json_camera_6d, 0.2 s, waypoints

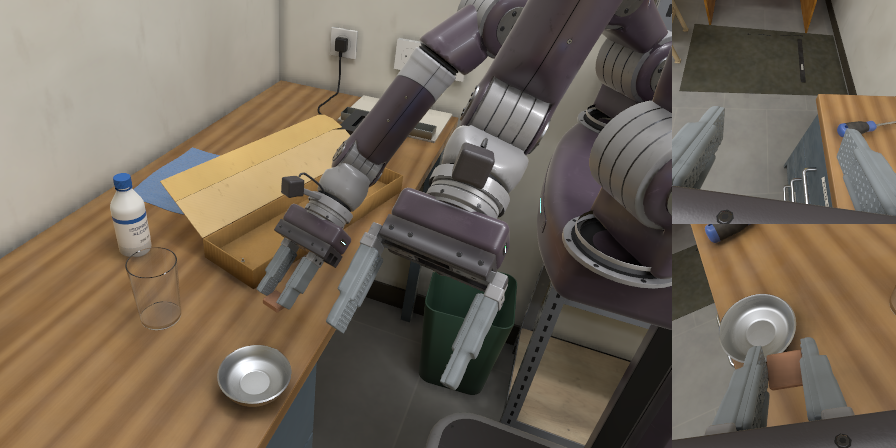R -84 98 761, -52 84 -15, -77 -39 50, 29. L 48 96 435, -47 86 -21, -84 -35 42, 93. Camera 615, 6 -82 -57
{"right": {"position": [-0.084, 0.098, 0.761], "rotation": [-0.359, -0.374, -0.855, -0.773, -0.394, 0.497], "gripper": 0.029}, "left": {"position": [0.048, 0.096, 0.435], "rotation": [-0.286, -0.374, -0.882, -0.837, -0.351, 0.420], "gripper": 0.093}}

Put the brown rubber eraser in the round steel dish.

{"right": {"position": [-0.077, 0.115, 0.730], "rotation": [-0.375, -0.361, -0.854, -0.763, -0.402, 0.505], "gripper": 0.019}, "left": {"position": [0.048, 0.096, 0.435], "rotation": [-0.285, -0.374, -0.882, -0.837, -0.351, 0.420], "gripper": 0.093}}
